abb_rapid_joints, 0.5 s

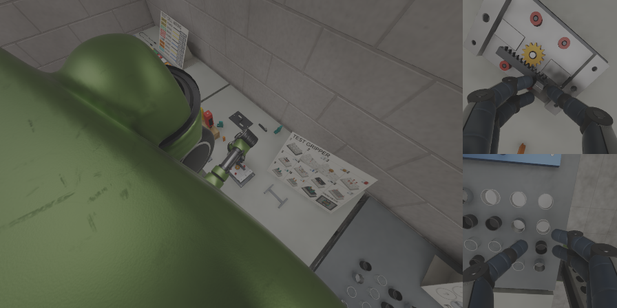R joints 78 18 89 41 -102 103, 250 -690 183, 0 0 -100, -99 -17 0, 30, tips 0 -24 146, 12 23 146, -12 23 146. L joints 11 -11 105 -31 -108 -76, 348 308 71, 1 -14 -99, -54 83 -12, 16, tips 0 17 146, 12 -17 147, -12 -13 146. Torso joints 766. Base. Camera 73 44 930, 29 33 -90, 75 -66 0
T_ROB_R: MoveAbsJ [78.2,18.1,89.0,40.8,-101.8,102.8], vmax, fine, tool0;
T_ROB_R: g_MoveTo 29.7;
T_ROB_R: Set_thumb [0.0,-24.1,145.7];
T_ROB_R: Set_index [11.5,22.8,146.4];
T_ROB_R: Set_middle [-11.5,22.8,146.4];
T_ROB_L: MoveAbsJ [11.4,-11.0,105.3,-30.6,-108.1,-76.3], vmax, fine, tool0;
T_ROB_L: g_MoveTo 15.5;
T_ROB_L: Set_thumb [0.0,17.2,145.7];
T_ROB_L: Set_index [11.5,-17.4,147.0];
T_ROB_L: Set_middle [-11.5,-13.5,145.9];
Set_torso [766.1];
Set_base [0.0,0.0,0.0];

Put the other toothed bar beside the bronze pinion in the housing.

T_ROB_R: g_MoveTo 30.5;
T_ROB_R: Set_thumb [0.0,-24.3,145.8];
T_ROB_R: Set_index [11.5,23.4,146.9];
T_ROB_R: Set_middle [-11.5,23.4,146.9];
T_ROB_L: MoveAbsJ [12.1,-11.1,109.1,-30.6,-110.2,-78.9], vmax, fine, tool0;
T_ROB_L: g_MoveTo 20.3;
T_ROB_L: Set_thumb [0.0,19.6,145.4];
T_ROB_L: Set_index [11.5,-17.9,146.9];
T_ROB_L: Set_middle [-11.5,-18.0,146.7];
Set_base [-0.1,0.0,0.0];
